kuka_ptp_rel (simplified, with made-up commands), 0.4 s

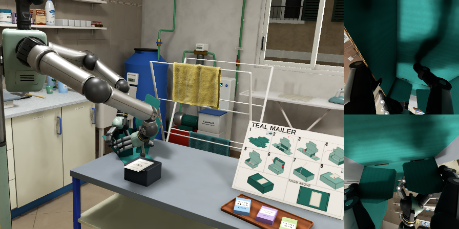R joints 61 54 -87 75 -51 38 -68, 517 -233 45, -5 77 -64, -100 -1 6, 126, tips 0 -97 129, 23 83 141, 0 98 132, -23 94 134. L joints 78 0 -109 69 -53 17 -16, 466 -132 30, -25 -36 -90, 97 -1 -26, 53, tips 0 36 144, 23 -36 146, 0 -35 146, -23 -35 146. Torso joints 839. Base. Camera -34 -1772 639, 43 87 -25, 90 -43 5

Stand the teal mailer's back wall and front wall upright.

R: PTP_REL {A1 0.03, A2 -0.11, A3 -0.01, A4 -0.13, A5 -0.06, A6 0.01, A7 -0.01}
R: SET_thumb({thumb_x 0.0, thumb_y 6.8, thumb_z 3.7})
R: SET_index({index_x 0.0, index_y -11.9, index_z 4.7})
R: SET_middle({middle_x 0.0, middle_y -8.7, middle_z 3.9})
R: SET_ring({ring_x 0.0, ring_y -7.9, ring_z 2.8})
L: PTP_REL {A1 0.00, A2 -0.02, A3 -0.04, A4 -0.13, A5 0.01, A6 0.12, A7 -0.08}
L: GRIP(68.3)
L: SET_ring({ring_x 0.0, ring_y -2.0, ring_z 0.6})
